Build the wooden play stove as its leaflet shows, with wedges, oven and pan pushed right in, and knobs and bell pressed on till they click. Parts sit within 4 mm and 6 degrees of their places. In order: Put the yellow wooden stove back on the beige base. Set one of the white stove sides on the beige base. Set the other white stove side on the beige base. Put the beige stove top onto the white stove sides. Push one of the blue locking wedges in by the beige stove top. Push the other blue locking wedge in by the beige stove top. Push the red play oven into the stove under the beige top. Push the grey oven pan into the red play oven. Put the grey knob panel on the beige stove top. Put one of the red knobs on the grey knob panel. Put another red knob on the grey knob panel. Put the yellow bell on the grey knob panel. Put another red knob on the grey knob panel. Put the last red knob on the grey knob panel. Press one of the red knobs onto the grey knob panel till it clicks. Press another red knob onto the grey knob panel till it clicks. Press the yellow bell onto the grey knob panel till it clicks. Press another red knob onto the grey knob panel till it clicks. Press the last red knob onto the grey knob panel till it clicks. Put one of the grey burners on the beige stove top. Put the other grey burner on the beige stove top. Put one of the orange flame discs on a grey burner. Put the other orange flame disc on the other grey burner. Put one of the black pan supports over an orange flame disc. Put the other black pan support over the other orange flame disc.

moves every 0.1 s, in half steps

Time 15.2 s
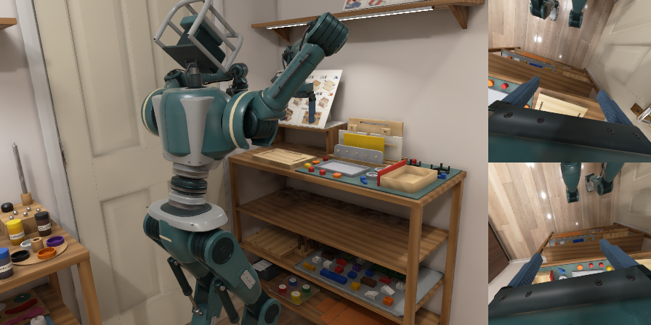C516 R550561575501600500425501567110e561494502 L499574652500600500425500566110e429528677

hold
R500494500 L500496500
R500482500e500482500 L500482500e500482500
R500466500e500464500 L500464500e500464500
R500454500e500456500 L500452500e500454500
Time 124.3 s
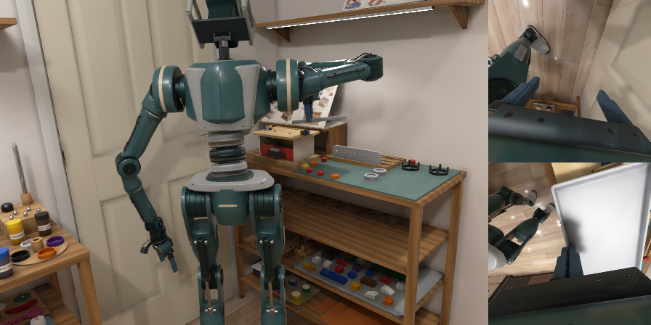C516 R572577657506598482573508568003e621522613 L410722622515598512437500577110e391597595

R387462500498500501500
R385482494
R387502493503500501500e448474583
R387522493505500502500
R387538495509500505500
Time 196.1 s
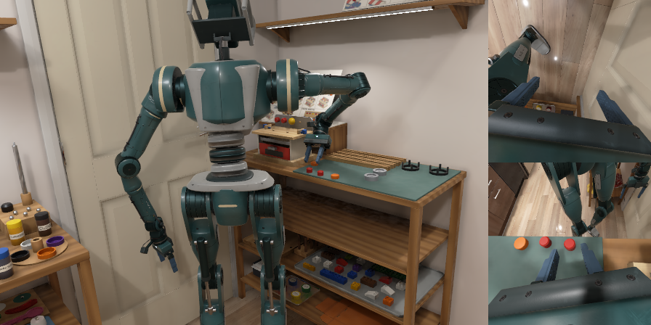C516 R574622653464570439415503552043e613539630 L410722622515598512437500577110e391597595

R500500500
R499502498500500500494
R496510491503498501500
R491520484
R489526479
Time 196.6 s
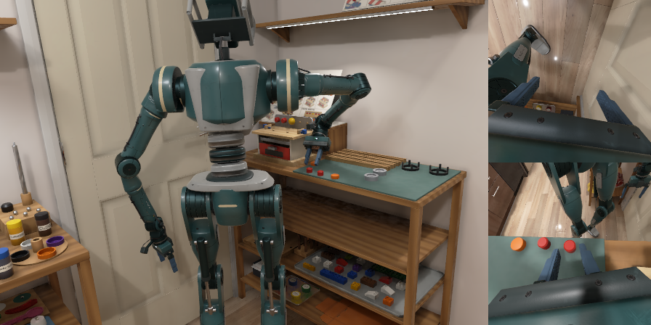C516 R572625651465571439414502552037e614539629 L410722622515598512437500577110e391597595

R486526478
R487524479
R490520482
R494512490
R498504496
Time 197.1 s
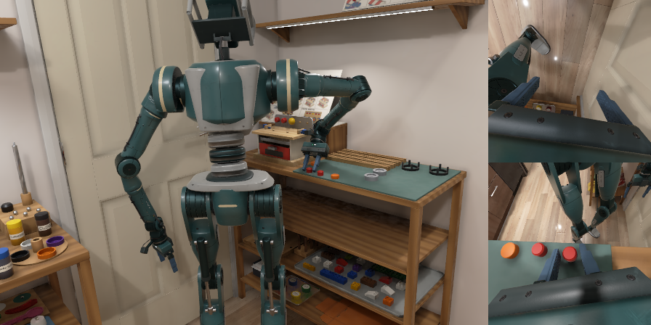C516 R570629646465571439414502552037e614542628 L410722622515598512437500577110e391597595

hold
R500500500
R500500500501500502463
hold
R500500500500500500500
hold
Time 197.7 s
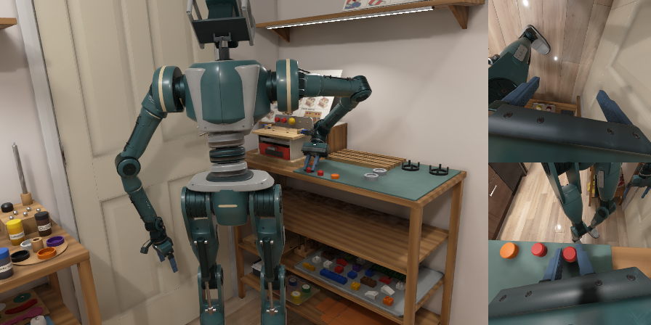C516 R570630646464571440414501552025e614542628 L410722622515598512437500577110e391597595

hold
hold
R502478506503500497500
R504452514508500492500
R510436533522502480500
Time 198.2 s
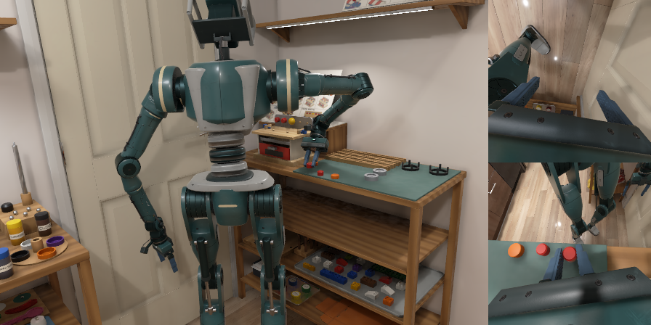C516 R570623648468575443415503552025e615539626 L410722622515598512437500577110e391597595

R516430554534504468500e516444476
R518428568542506461500e511444480
R520426574544506460500e506450484
R517424575546506461500
R511420572545508462500
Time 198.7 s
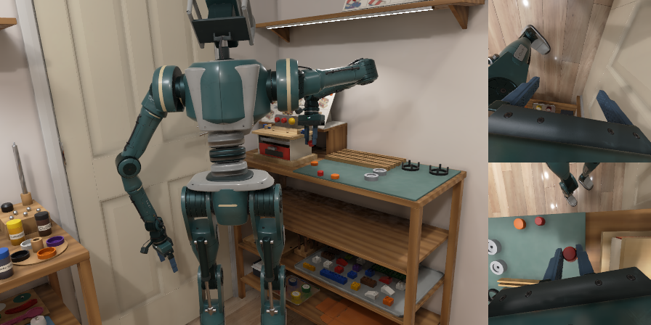C516 R575603667497598480420509559025e618526621 L410722622515598512437500577110e392597595

R497414571544508464500
R485414572542506467500
R473434570539506468500
R466460575539506468500e457462562
R467490586542506467500
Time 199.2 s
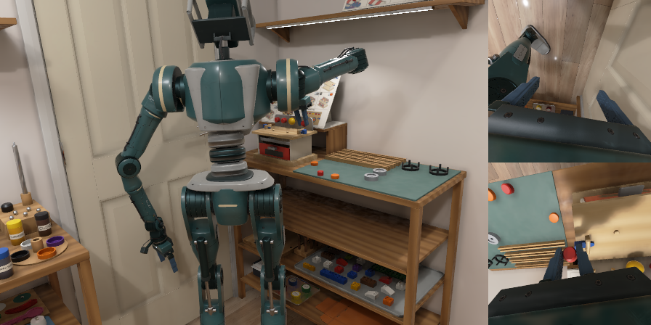C516 R569586688527595517427509567025e611515630 L410722622515598512437500577110e391597595

R468510594546508465500
R472522599549508466500
R479526594546506470500
R495520576535502479500
R510512554521500487500
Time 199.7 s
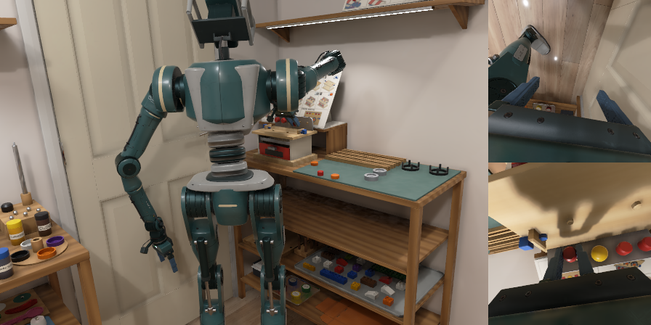C516 R564590711551572547431501573025e594517650 L410722622515598512437500577110e391597595

R512506529
hold
R503502501500500500500
hold
hold
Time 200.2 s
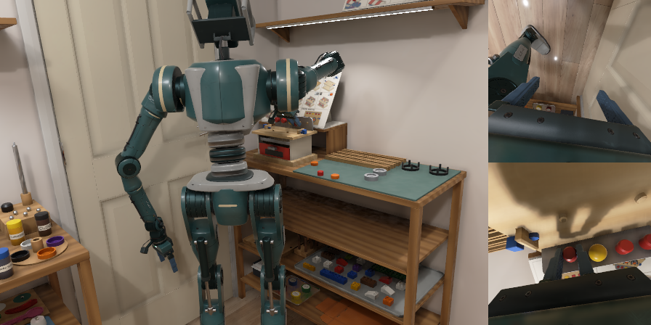C516 R566591714552570549431500573025e593518651 L410722622515598512437500577110e391597595

R505498507
R509496511
R512496512
R512496512499502498500
R509498511
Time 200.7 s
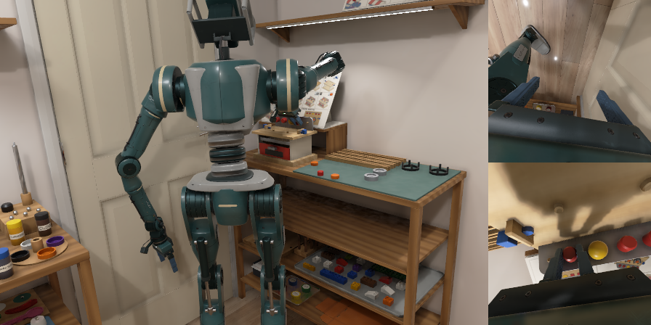C516 R568590716553570548432501573025e593518651 L410722622515598512437500577110e391597595

R508500508500500500500
R506500504
R503500501
hold
hold
R500500500500500500510
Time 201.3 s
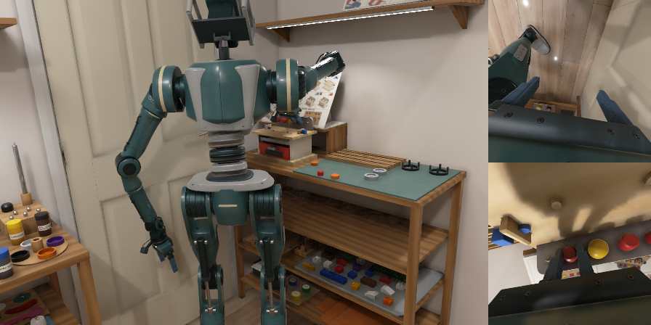C516 R569590717553570548432501573025e594518650 L410722622515598512437500577110e391597595

hold
hold
hold
hold
hold
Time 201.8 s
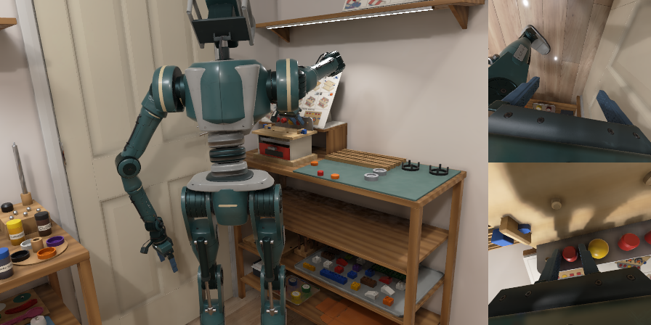C516 R569590717553570548432501573035e594518650 L410722622515598512437500577110e391597595

R489484489
R479470476498500501503
R478468457490498502500
R485476439479494502500
R498492418464488507500e528476469
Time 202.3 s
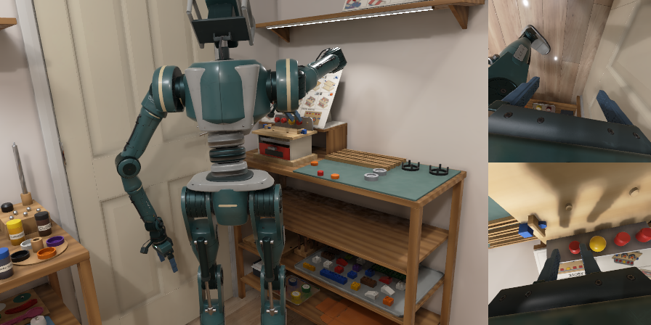C516 R565584709551574544430505572038e595514648 L410722622515598512437500577110e391597595

R510506400450484510500
R518516393443482513500
R520522392442482516500
R520526398442480518500
R520528403441478520500
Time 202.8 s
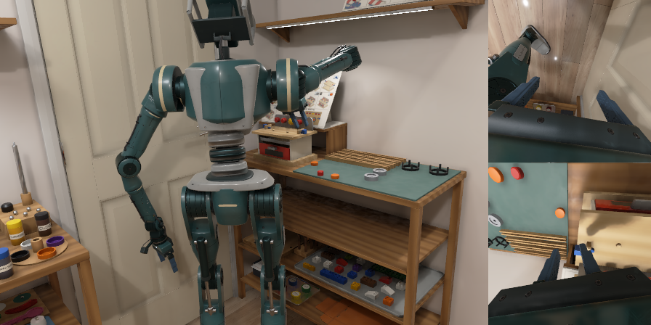C516 R568587684537592513419525554038e607514636 L410722622515598512437500577110e392596595

R516534413441478525500
R511540428442478527500
R513554438443480529500e507530497
R517564443441482531500
R525568442445484530500
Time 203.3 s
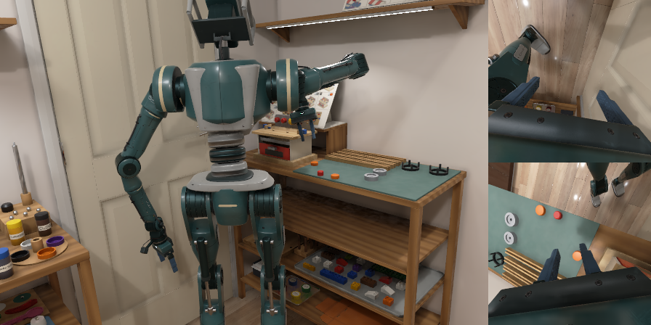C516 R573601662514592462404522519038e612522631 L410722622515598512437500577110e391597595

R530570437449484528500
R535572433455486528500
R531572435461490525500
R522560443473494518500e503550492
R512546456485496511500
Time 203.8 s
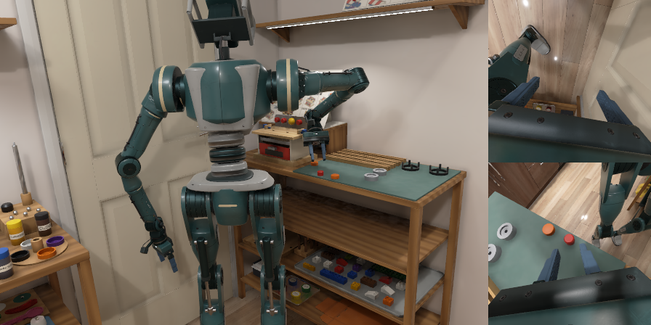C516 R581619645500572431400503503038e613536631 L410722622515598512437500577110e391597595

R505524476
R501508491
hold
hold
R498514486
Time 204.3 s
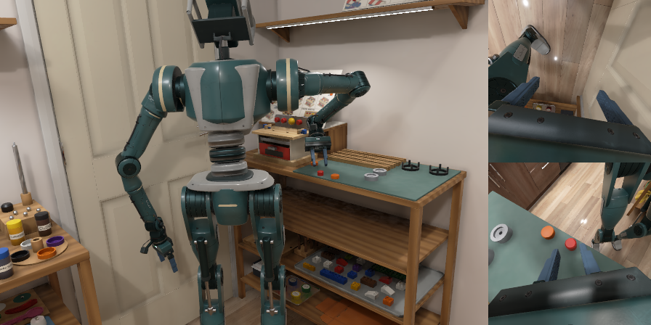C516 R581622641499570429400502503038e613538630 L410722622515598512437500577110e391597595

R494530470
R496534465
R498528470
R499518483
hold
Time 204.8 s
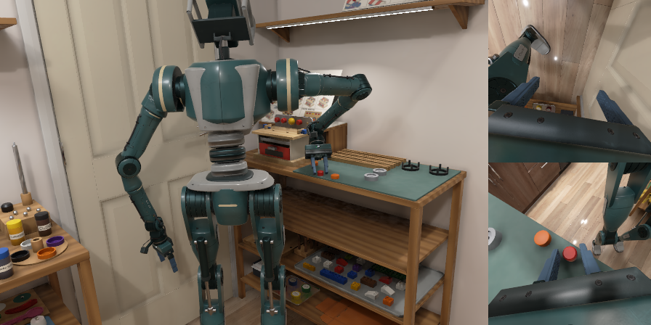C516 R580629634500570429400502502038e614541628 L410722622515598512437500577110e391597595

hold
hold
R500500500501500502462
hold
R500500500500500500500
hold
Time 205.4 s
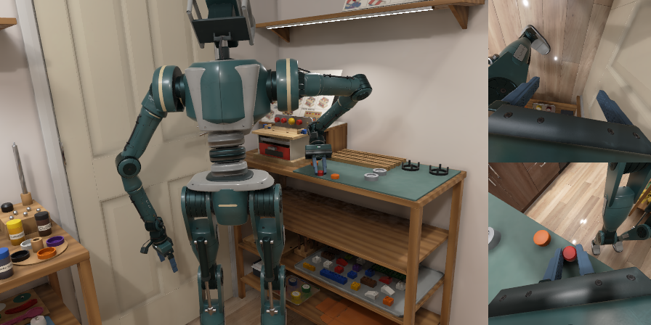C516 R580629634499571429400501502026e614541628 L410722622515598512437500577110e391597595

hold
hold
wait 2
R501476502502500499500
R500450511506502498500
R500434535518506490500
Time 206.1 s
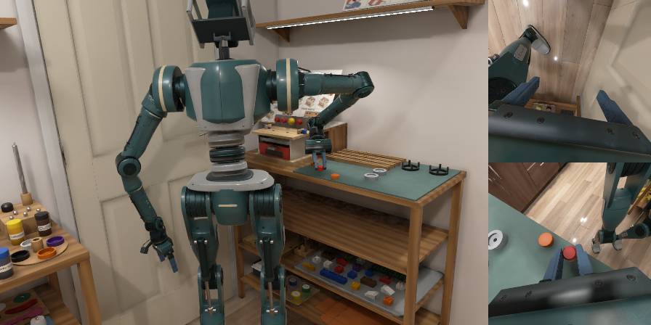C516 R580622636499573432400503504025e616538626 L410722622515598512437500577110e392597595

R500432561530510483500
R500438582540514481500
R499446596548518480500
R499448600552520480500
R496446599552522480500
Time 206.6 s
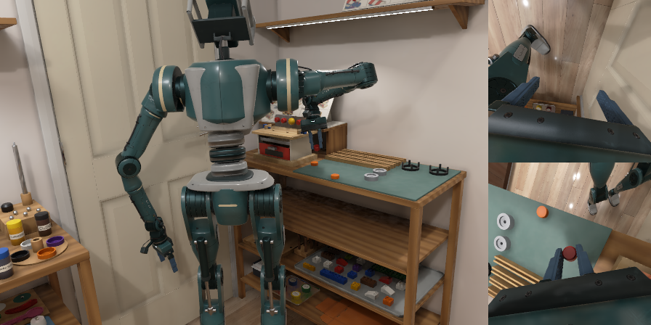C516 R580607660507594467404515523025e618529622 L410722622515598512437500577110e391597595

R494440594551524483500
R490432589553522482500
R485422578553522482500
R479416568551522483500
R476422562549524484500e489468515
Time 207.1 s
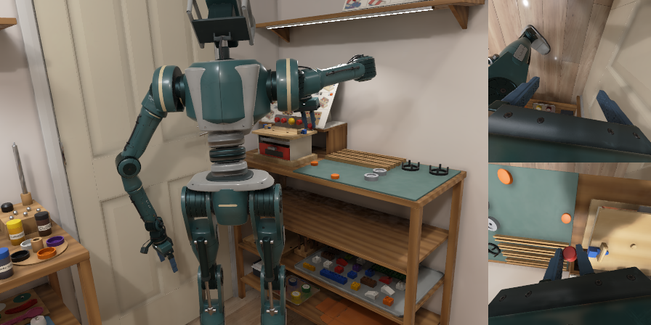C516 R576587682521597512414512550025e617523622 L410722622515598512437500577110e391597595

R477440559549522482500e481468527
R481472558545522479500e476482541
R485504556541522478500
R487534562542520476500
R490550565540520477500
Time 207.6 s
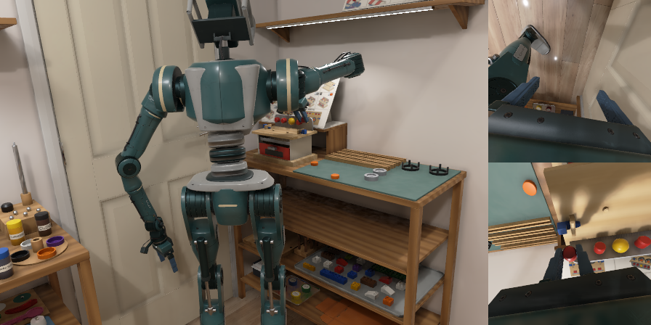C516 R571585698545579542428504569025e609520635 L410722622515598512437500577110e391597595

R502546556530514483500
R513528542518508490500
R516512522
R508504508
hold
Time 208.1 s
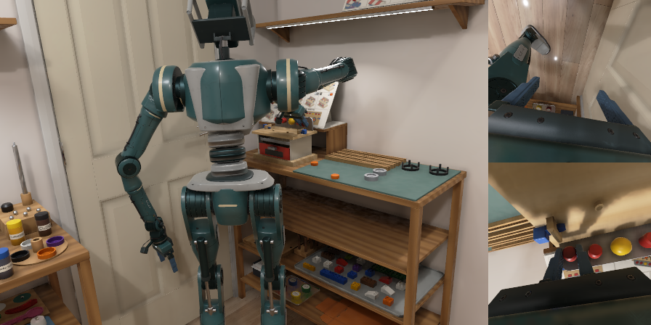C516 R573590706552570548432501573025e604524642 L410722622515598512437500577110e391597595

R500500500500500500500
hold
R504498505
R509498511499498498500
R512498512
R510498509
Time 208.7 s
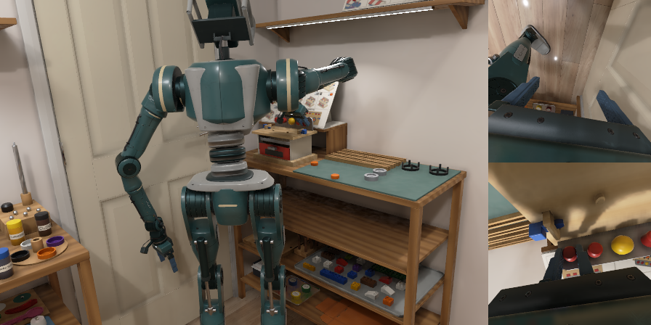C516 R575590708552570548431502572025e604524642 L410722622515598512437500577110e391597595

R510498509
R508500508
R504500505
hold
hold
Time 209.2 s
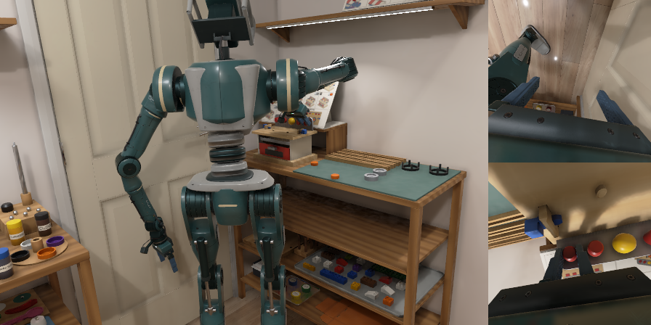C516 R576590709552570548431502572025e604524642 L410722622515598512437500577110e391597595

R500500500502500499510
hold
R500500500500500500500
hold
hold
hold
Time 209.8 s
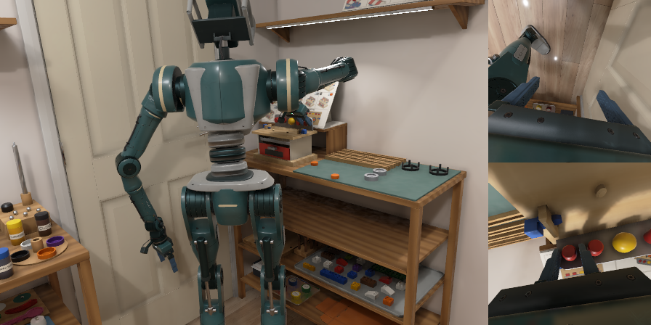C516 R576590709552570549431501572035e604524642 L410722622515598512437500577110e391597595

R488484488
R477468477501502502500
R475464478504510516500
R480470484510518533500
R486476493512528549500
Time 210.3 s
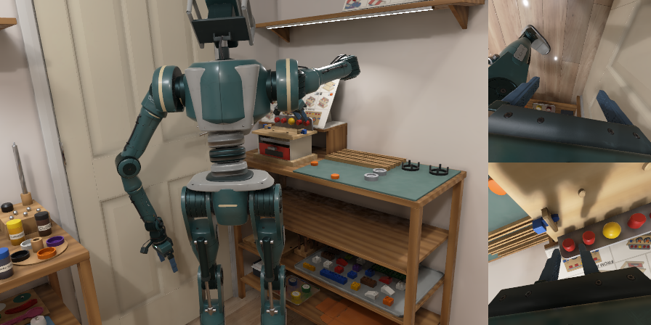C516 R571582705545576548439486578035e606522639 L410722622515598512437500577110e391597595

R492482497512536560500
R500484500512542564500
R509484501510544565500e533506449
R517484499505546563500
R521484498502546562500
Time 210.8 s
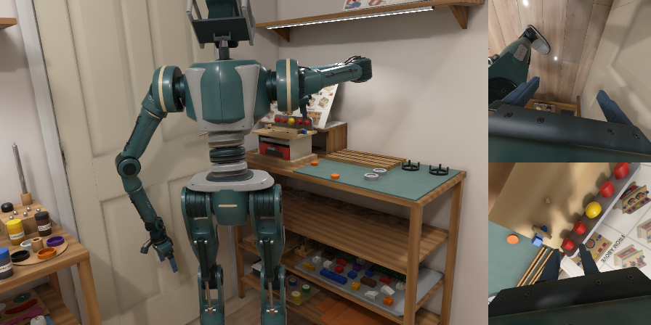C516 R573579704517588543486459590035e615524627 L410722622515598512437500577110e391597595

R525488498498548562500
R526492500495548561500
R524496501493550560500
R522500501490550558500
R520504502485546556500
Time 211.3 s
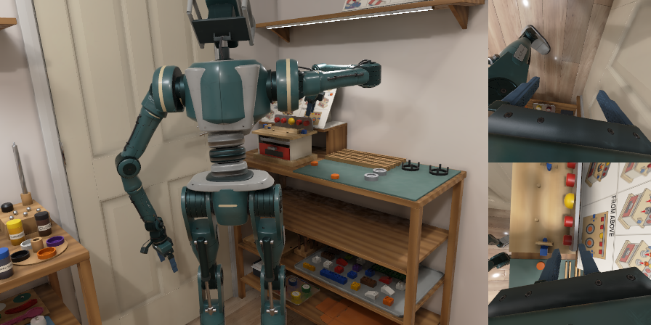C516 R580577704482591538554477581035e620528616 L410722622515598512437500577110e391597595

R517510504485542552500
R508518510488530538500
R500524511491518521500
R495516509495508509500
hold
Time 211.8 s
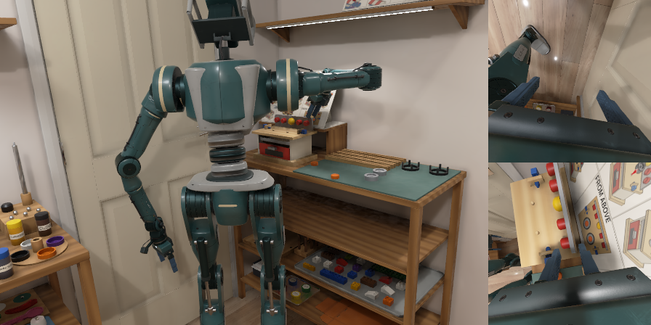C516 R581581706467588535573499569035e621531615 L410722622515598512437500577110e391597595

hold
hold
R496512502502500499509
R492524506
R489532509e497500512
R489532511
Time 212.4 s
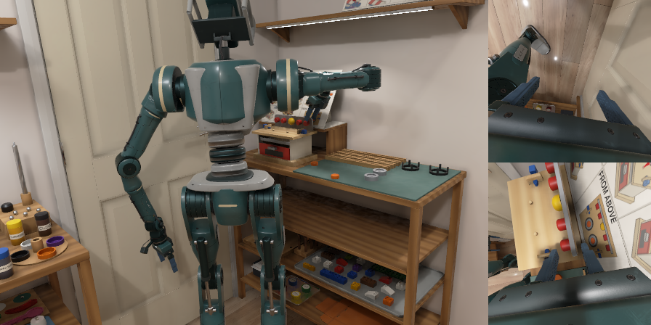C516 R579586707467587536573499569044e620531616 L410722622515598512437500577110e391597595

R489530509
R490526506
R493514505
hold
hold
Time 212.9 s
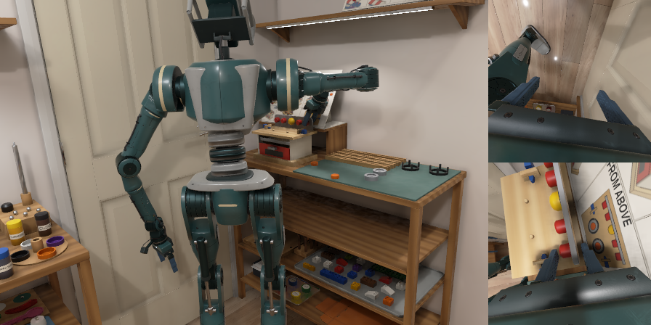C516 R577591709468587536573498569044e619532619 L410722622515598512437500577110e392596595

hold
R500500500500502500460
R498500501500502500460
R498500501500500500461
hold
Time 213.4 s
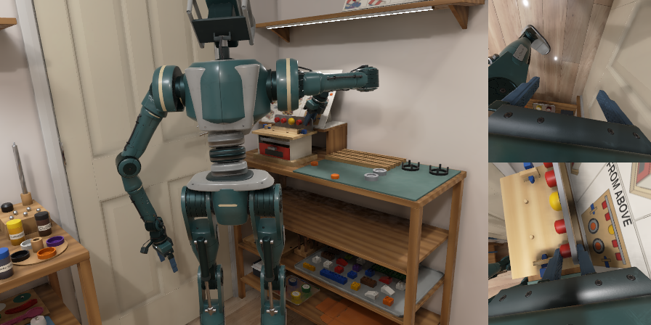C516 R577591709468587536573498568027e619532619 L410722622515598512437500577110e392596595

hold
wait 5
R500500500500500500517
hold
hold
hold
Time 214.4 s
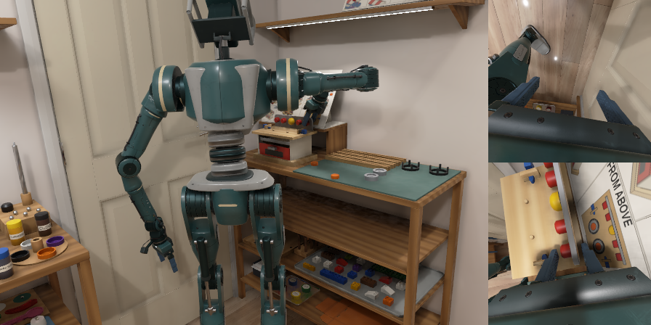C516 R577591709468587536573498569044e619532619 L410722622515598512437500577110e392596595

R494500507
R479500522
R467500536
R466500538
R472500531
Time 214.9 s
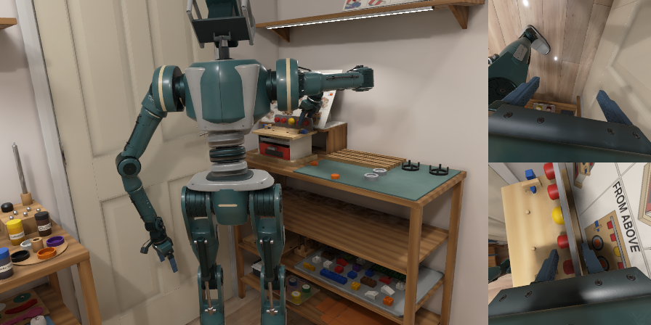C516 R572591714468587536573498569044e616533626 L410722622515598512437500577110e392596595

R485500515
R495500504
hold
hold
R498500501501500502460
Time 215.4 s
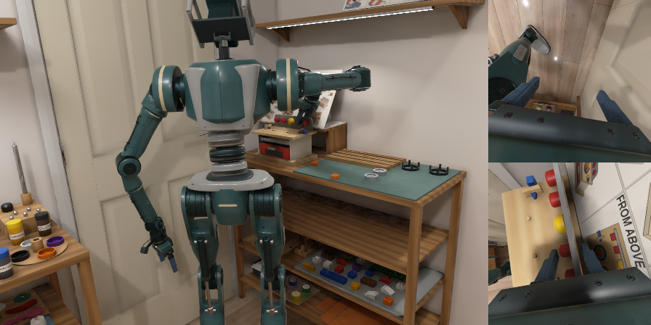C516 R569591717468587536573498568044e615533628 L410722622515598512437500577110e392596595

R498500501501500502460
R500500500500500500460
hold
hold
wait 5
R500500500500500500517
